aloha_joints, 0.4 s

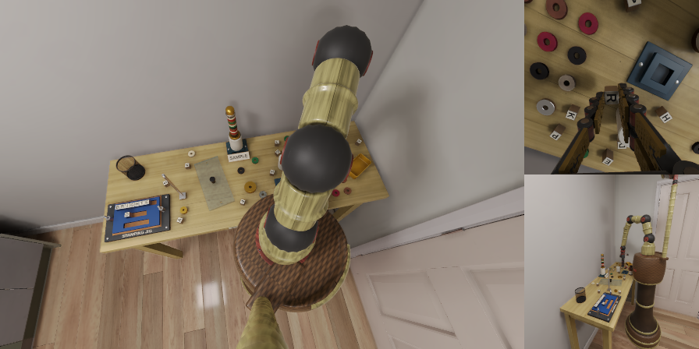R joints 69 17 56 94 2 13 -58, 182 -400 97, 0 1 -100, 23 97 1, 21. Torso joints 544. Camera 11 134 1068, 27 -34 -90, -79 -62 0
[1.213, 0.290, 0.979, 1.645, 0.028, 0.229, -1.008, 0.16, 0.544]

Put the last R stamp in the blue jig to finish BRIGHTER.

[1.037, 0.102, 0.967, 1.847, 0.026, 0.238, -0.585, 0.10, 0.544]
